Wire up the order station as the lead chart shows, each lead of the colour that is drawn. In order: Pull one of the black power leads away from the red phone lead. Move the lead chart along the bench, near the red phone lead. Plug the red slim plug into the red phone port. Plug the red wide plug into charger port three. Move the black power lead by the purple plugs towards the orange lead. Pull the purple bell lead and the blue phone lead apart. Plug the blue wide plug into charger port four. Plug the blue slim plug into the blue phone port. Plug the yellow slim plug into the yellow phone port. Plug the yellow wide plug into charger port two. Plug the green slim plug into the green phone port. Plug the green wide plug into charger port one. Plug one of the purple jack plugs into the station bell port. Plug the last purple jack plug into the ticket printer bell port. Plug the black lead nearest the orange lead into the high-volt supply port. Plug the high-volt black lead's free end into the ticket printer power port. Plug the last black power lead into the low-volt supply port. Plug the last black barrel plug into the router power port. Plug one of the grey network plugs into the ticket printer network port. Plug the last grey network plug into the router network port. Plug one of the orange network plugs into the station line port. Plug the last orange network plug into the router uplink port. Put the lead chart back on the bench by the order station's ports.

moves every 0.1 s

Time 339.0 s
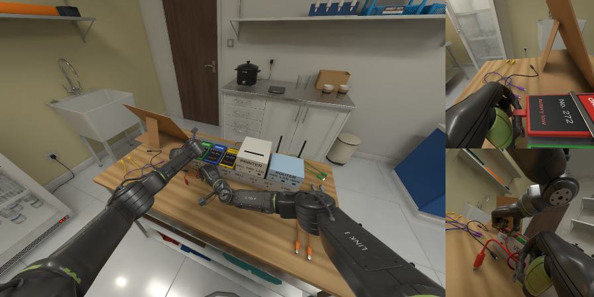C538 R470642375453570554468429563000t519540605i520549606m507545562r490543556l478542551e559591300 L441636401496586550600505498000t514464604i519441608m506456567r490458559l479460554e435590306 E504539

L501498500t505509505i499491499m500501509r500501505l501502506
Lt503509504i498492500
Lt503508501i499497500r500500502l500500502
Lt503507500r500500502l500500501
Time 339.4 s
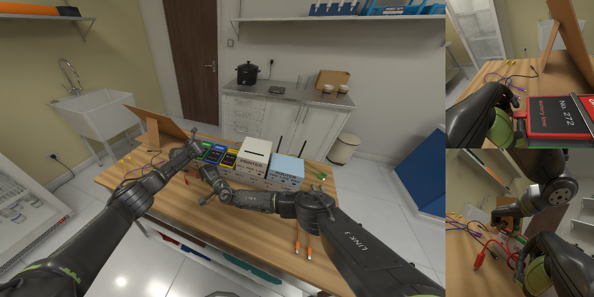C538 R470642375453570554468429563000t519540605i520549606m507545562r490543556l478542551e559591300 L440635401496586550600506498011t516471606i517433608m506457574r490459564l479461559e436590306 E504539

L503498499i500501500r500500502l500500501
L503492495t503505501r500500502
L502485489t504504500e487499498
L498485483t503502500
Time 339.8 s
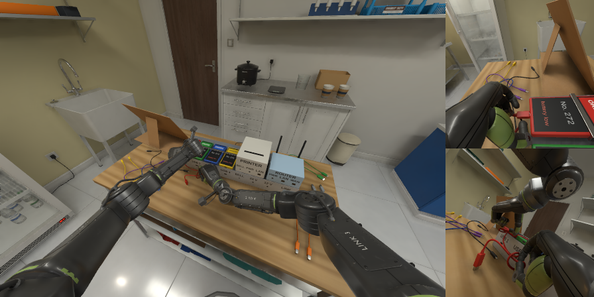C538 R470642375453570554468429563000t519540605i520549606m507545562r490543556l478542551e558591299 L441632398496586551600506498015t520476606i517434608m506457574r490459566l479461559e432591305 E504539

L495487478t500499500
L493489476500500500500t498496500
L493490476
L495492480t498497500
